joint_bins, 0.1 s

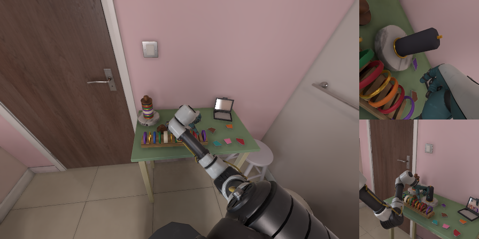R joints 15 32 103 -11 -97 22, 429 -513 118, -28 -40 -87, 81 -59 1, 56, tips 15 -2 125, 14 95 126, 6 43 74, -10 40 66, -21 39 60. Torso joints 302. Head -41 38. Camera 90 -62 650, 55 -52 -66, -66 -75 4

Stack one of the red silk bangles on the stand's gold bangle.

129 123 123 119 129 123 148 128 128 128 128 128 128 128 128 128 128 128 128 128 128 128 128 128 128
